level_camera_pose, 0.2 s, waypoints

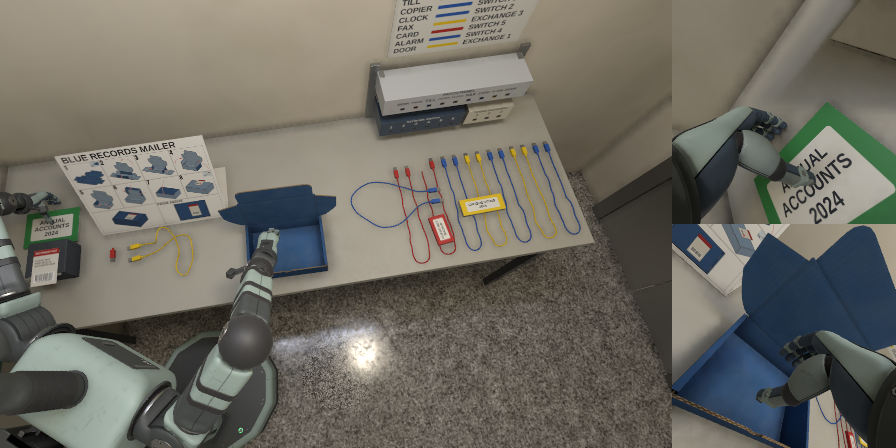R -200 1096 336, 1 100 7, 2 -7 100, 55, tips 13 6 105, 18 73 106, 3 74 105, -10 74 102. L -953 1207 502, 4 97 -22, 17 -23 -96, 70, tips 13 2 105, 18 -80 106, 4 -80 105, -11 -81 102. Base. Camera 2084, 0 94 35, 100 0 0
R450774334501600507502493600055t500500500i500500500m500500500r500500500 L262802375504597478517477404070t500500500i500500500m500500500r500500500 B500500500

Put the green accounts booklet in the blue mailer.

R450774334500600507502493600055m500500499 L262803373504597478517477404070i500501500
